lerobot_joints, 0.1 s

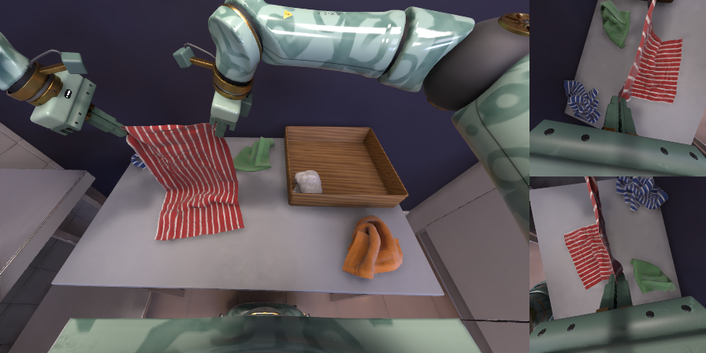R joints 110 6 -91 85 -108 81 -33, 497 106 1073, 17 36 -92, 98 -3 17, 2. L joints 104 75 -83 106 128 -92 -29, 498 346 1074, 30 -30 -91, -95 -7 -29, 2. Torso joints 308. Base. Head 0 52. Camera 153 0 1337, 62 0 -79, 0 -100 0
{"right_j1.pos": 110.2, "right_j2.pos": 6.2, "right_j3.pos": -90.9, "right_j4.pos": 85.3, "right_j5.pos": -107.6, "right_j6.pos": 81.2, "right_j7.pos": -33.1, "right_grip.pos": 2, "left_j1.pos": 104.4, "left_j2.pos": 74.5, "left_j3.pos": -83.4, "left_j4.pos": 106.5, "left_j5.pos": 127.7, "left_j6.pos": -92.0, "left_j7.pos": -28.7, "left_grip.pos": 2, "t1.pos": 308.3, "forward.pos": 0.0, "left.pos": 0.0, "turn_left.pos": 0.0, "pan.pos": 0.0, "tilt.pos": 52.0}

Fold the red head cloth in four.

{"right_j1.pos": 108.3, "right_j2.pos": 5.5, "right_j3.pos": -92.1, "right_j4.pos": 81.6, "right_j5.pos": -108.3, "right_j6.pos": 79.2, "right_j7.pos": -35.6, "right_grip.pos": 0, "left_j1.pos": 102.2, "left_j2.pos": 70.8, "left_j3.pos": -83.9, "left_j4.pos": 101.4, "left_j5.pos": 126.3, "left_j6.pos": -90.8, "left_j7.pos": -31.5, "left_grip.pos": 2, "t1.pos": 308.3, "forward.pos": 0.0, "left.pos": 0.0, "turn_left.pos": 0.0, "pan.pos": 0.1, "tilt.pos": 52.0}
